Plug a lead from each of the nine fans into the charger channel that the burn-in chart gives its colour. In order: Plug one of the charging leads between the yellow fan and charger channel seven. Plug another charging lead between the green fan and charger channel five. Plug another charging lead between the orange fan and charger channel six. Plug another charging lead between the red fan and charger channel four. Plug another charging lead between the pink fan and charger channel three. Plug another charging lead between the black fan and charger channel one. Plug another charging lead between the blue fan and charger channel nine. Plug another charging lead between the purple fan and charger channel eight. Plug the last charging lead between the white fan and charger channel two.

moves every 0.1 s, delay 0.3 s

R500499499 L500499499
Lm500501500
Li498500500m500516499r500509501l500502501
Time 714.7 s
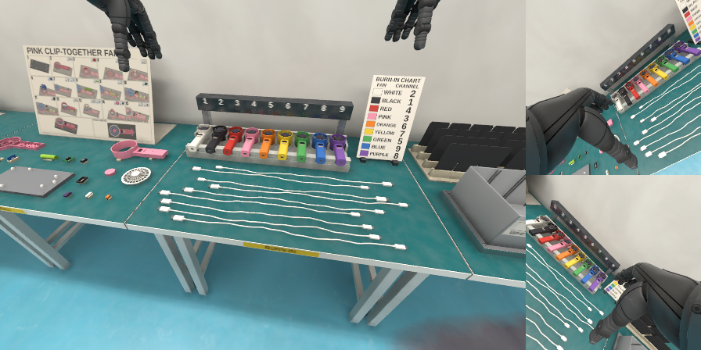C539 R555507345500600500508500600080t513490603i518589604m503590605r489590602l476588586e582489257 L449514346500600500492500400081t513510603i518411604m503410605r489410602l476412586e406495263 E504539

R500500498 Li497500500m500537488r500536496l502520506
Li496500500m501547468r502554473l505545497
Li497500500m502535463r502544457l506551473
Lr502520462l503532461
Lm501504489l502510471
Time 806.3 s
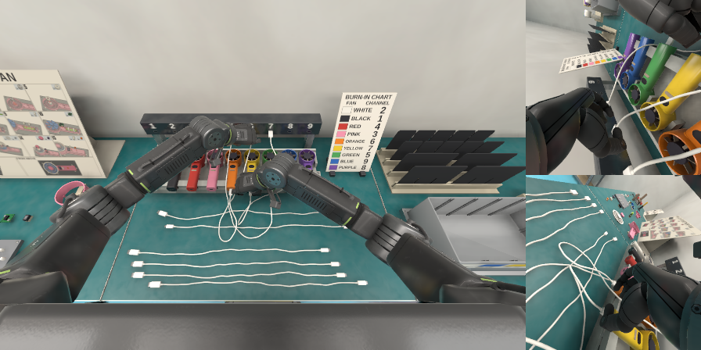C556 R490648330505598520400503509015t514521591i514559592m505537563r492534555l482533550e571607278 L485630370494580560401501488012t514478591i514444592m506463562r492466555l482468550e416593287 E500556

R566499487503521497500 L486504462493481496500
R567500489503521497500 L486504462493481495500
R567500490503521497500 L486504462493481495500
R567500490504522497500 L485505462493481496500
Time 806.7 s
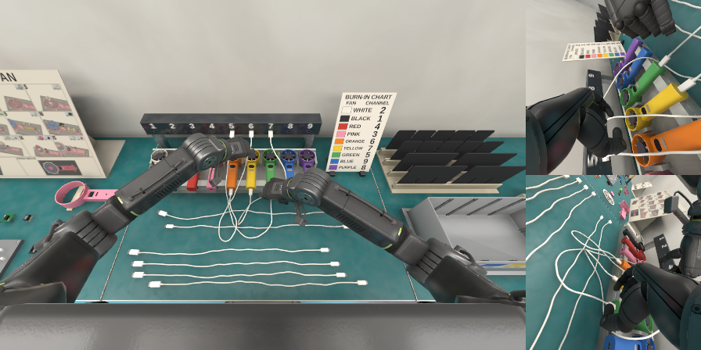C556 R512645324512597522406504534015t514521591i514559592m505537563r492534555l482533550e589607265 L480631356486585551406506466012t514478591i514444592m506463562r492466555l482468550e410600276 E500556

R567500489504522497500 L484507463493482496500
R567500489504521497500 L482509465493482496500
R567500490504521497500 L480511466493482496500
R567500490503521497500 L478513467493481496500
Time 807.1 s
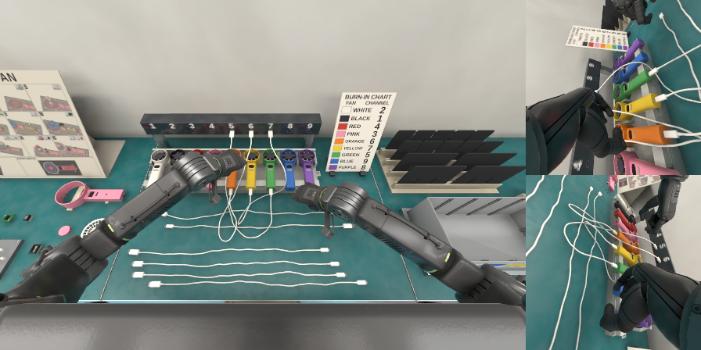C556 R535645320520596521418504557015t514521591i514559592m505537563r492534555l482533550e603601251 L474633343481590540417507444012t514478591i514444592m506463562r492466555l482468550e407605266 E500556

R567500490503521497500 L476514468493481496500
R567500489503520497500 L475515467493482496500
R567500489504519497500 L475515467494482496500
R565500490504519497500 L475515467494483496500e488496468
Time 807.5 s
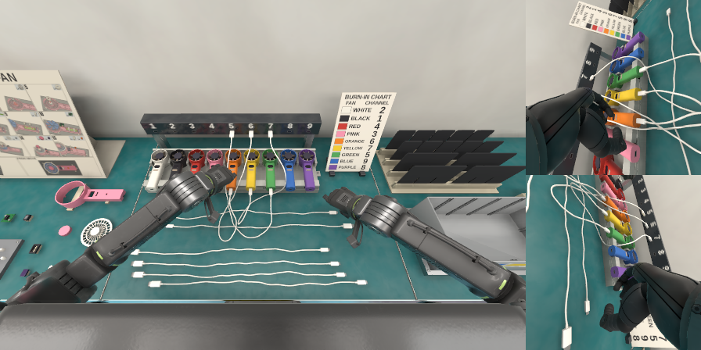C556 R559645317528594519436503577015t514521591i514559592m505537563r492534555l482533550e614591239 L467636331479594528432506427012t514478591i514444592m506463562r492466555l482468550e404607254 E500556

R561500491503518497500 L477514468494484496500
R549500493502514497500 L481512474495487497500
R536500494501510498500 L486508482496491498500
R520499496501506498500 L492504490498495499500
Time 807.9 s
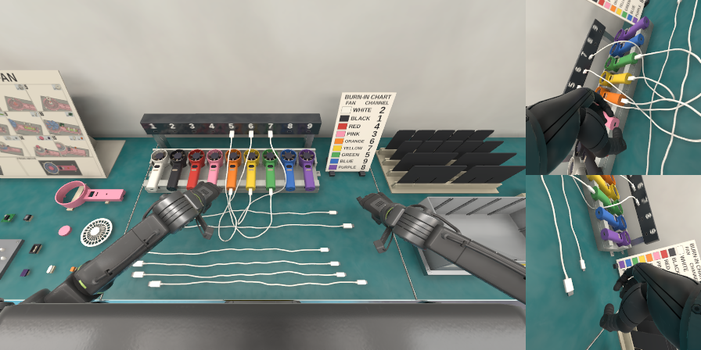C556 R583645313534593516456501590015t514521591i514559592m505537563r492534555l482533550e622577231 L459642319479597516450504413012t514478591i514444592m506463562r492466555l482468550e400607242 E500556

R509499498
L499501498
hold
R500500499
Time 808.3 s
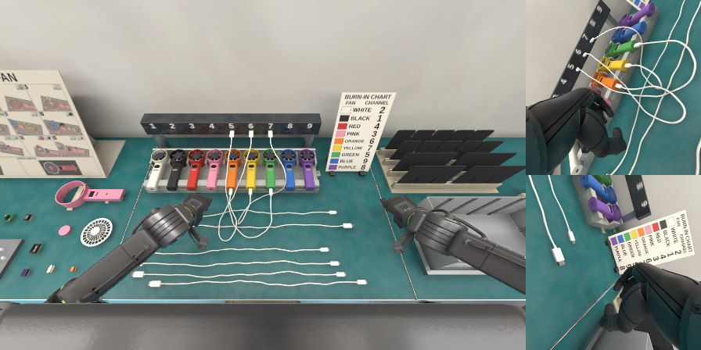C556 R596645311538592513468500595015t514521591i514559592m505537563r492534555l482533550e625569229 L454645312481598509461501408012t514478591i514444592m506463562r492466555l482468550e397606235 E500556

hold
hold
hold
L499500500
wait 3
B500501500
